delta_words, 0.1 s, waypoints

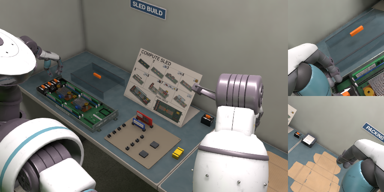R 266 601 614, 0 100 0, 67 0 75, 119, tips 21 -14 152, 30 130 154, 6 130 155. L -508 1031 1566, 1 100 -1, -68 0 -73, 24, tips 21 -36 153, 34 -80 155, 9 -80 154. Base. Camera 1133, 1 60 80, 100 -2 0

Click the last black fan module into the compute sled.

R right 0 tipaway 0t500500500i500500500 L right 9 up 10 near 8 open 15t500509500i500491500m500491500 B500500500
